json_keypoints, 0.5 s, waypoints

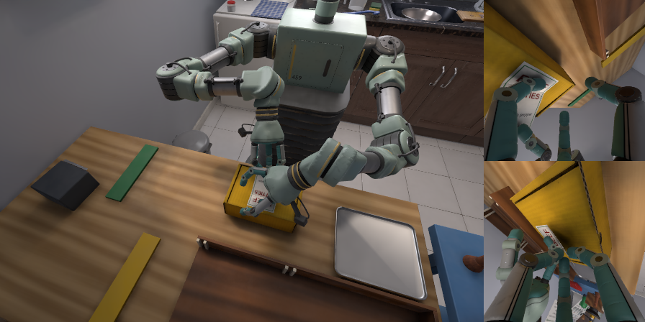R 518 -53 121, 58 23 -78, -56 81 -18, 6, tips 0 -10 146, 11 7 147, -9 5 146. L 606 -79 113, 11 -63 -77, 97 -10 22, 71, tips 0 45 146, 35 -21 146, -39 -22 146. Base. Camera 876 -21 630, -59 -18 -79, -29 96 0
{"right": {"points": [447.9, -80.9, 213.8, 525.2, -63.2, 122.9, 510.9, -42.3, 118.4], "thumb": [0.0, -9.6, 146.1], "index": [10.7, 7.0, 147.4], "middle": [-9.0, 5.0, 145.9]}, "left": {"points": [592.6, -3.7, 205.6, 649.6, -83.9, 123.3, 561.5, -74.4, 103.1], "thumb": [0.0, 44.9, 146.5], "index": [35.1, -21.1, 146.3], "middle": [-38.5, -22.2, 146.1]}, "base": [0.0, 0.0, 0.000]}

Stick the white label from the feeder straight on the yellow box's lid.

{"right": {"points": [443.5, -80.9, 216.5, 524.2, -67.9, 126.7, 502.9, -37.2, 120.1], "thumb": [0.0, -15.6, 146.5], "index": [16.7, 10.0, 146.1], "middle": [-13.2, 7.5, 146.3]}, "left": {"points": [592.6, -2.9, 199.0, 657.5, -84.1, 118.6, 553.4, -73.1, 95.0], "thumb": [0.0, 45.2, 146.5], "index": [57.4, -31.0, 146.2], "middle": [-38.9, -22.3, 146.1]}}
